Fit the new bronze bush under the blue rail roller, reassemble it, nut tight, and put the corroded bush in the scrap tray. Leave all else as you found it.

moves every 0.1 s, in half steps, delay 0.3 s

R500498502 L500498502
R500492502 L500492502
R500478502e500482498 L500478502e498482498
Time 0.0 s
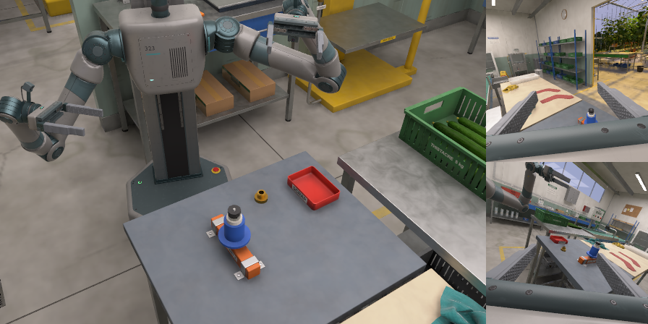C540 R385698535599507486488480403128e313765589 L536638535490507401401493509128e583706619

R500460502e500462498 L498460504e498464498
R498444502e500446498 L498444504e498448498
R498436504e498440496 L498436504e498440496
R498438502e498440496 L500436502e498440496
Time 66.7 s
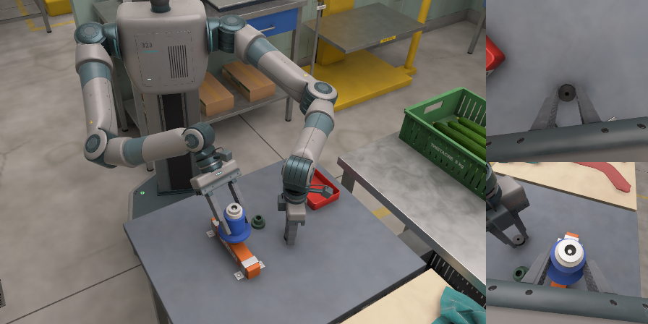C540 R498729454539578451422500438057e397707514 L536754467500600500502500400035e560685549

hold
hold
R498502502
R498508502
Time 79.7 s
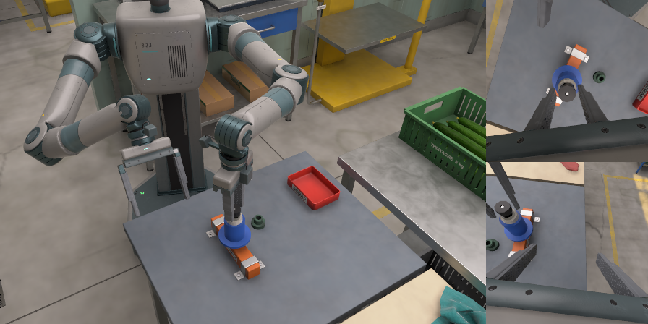C540 R448711459526581447410500456128e357698510 L495714457500600501524499597047e533660532

L500496502500354500500
L500496502500354500500
L500498502500354500500
L500498504500354498500
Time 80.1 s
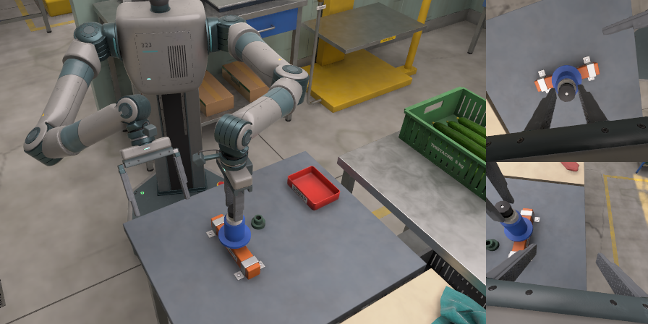C540 R448711459526581447410500456128e357698510 L495714457500600501436500577047e534661532

L500498504500354498500
L500496504500354498500
L500498502498354498500
L500498502498354498500
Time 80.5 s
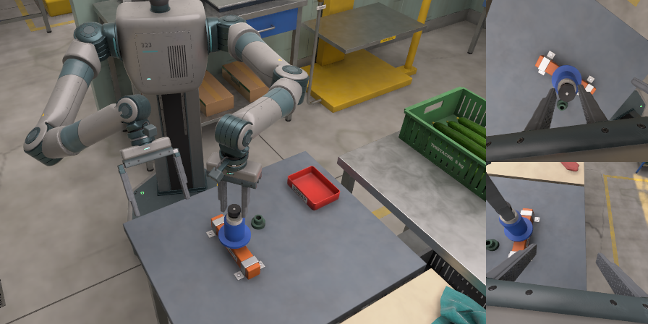C540 R448711459526581447410500456128e357698510 L495714457500600501401500514047e533661532

L500498502498354500500
L500496502500354500500
L500496502500354500500
L498498504500354500500
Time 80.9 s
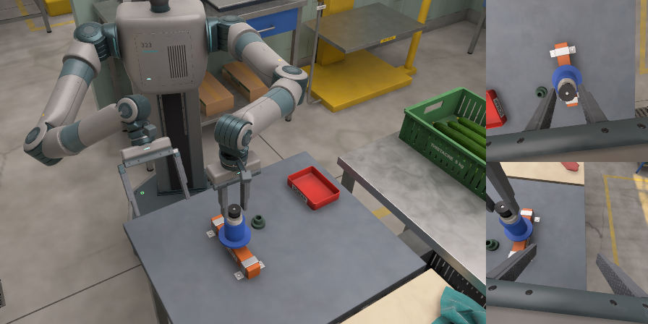C540 R448711459526581447410500456128e357698510 L495714457500600501431501428047e534661532

L498498504500354498500
L500498504500360498500
L500498502500384498500
L500498502500414500500
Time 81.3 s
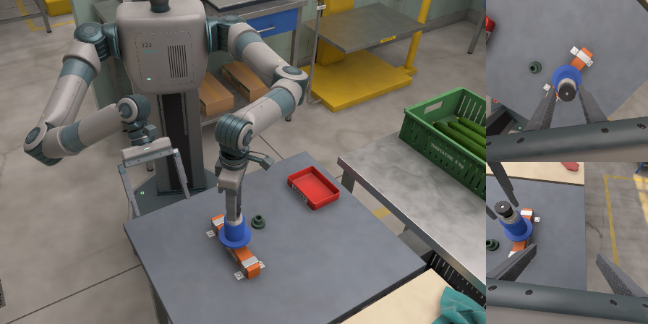C540 R448711459526581447410500456128e357698510 L495714457500600501507501400047e534661532

L500498502500448500500
L500498504500476500477
L500498504500500500500
L498498504500520500500
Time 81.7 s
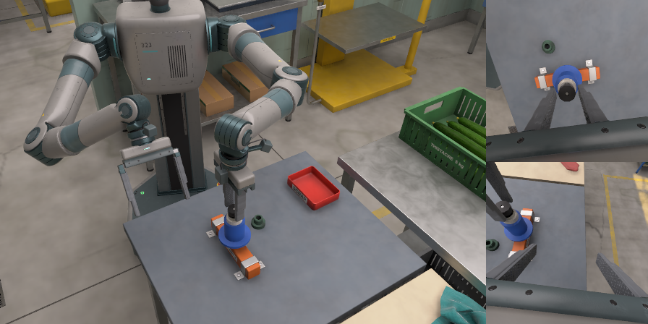C540 R448711459526581447410500456128e357698510 L495714457500600501560501420047e533662531

L500498502500558500500
L500498502500596500500
L500498502500622502500
L500498504500634502500
